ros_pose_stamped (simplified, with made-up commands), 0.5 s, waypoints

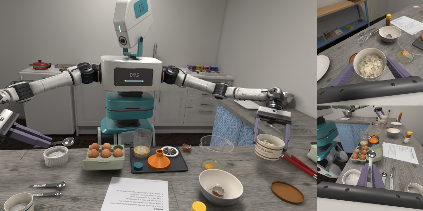R 469 -365 139, -3 85 -52, 99 -4 -12, 13. L 616 493 140, 58 -50 -64, -65 -76 0, 102. Base. Camera 1180 -193 537, -89 30 -34, 28 96 8
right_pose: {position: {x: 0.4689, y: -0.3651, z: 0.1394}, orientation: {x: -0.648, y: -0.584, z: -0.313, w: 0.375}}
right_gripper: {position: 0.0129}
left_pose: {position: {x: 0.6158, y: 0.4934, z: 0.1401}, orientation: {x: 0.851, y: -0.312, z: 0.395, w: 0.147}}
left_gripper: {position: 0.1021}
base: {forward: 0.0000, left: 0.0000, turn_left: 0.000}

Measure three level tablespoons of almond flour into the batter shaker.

right_pose: {position: {x: 0.4855, y: -0.3898, z: 0.0550}, orientation: {x: -0.612, y: -0.623, z: -0.332, w: 0.357}}
right_gripper: {position: 0.0065}
left_pose: {position: {x: 0.6166, y: 0.4959, z: 0.0630}, orientation: {x: 0.853, y: -0.310, z: 0.395, w: 0.145}}
left_gripper: {position: 0.0992}
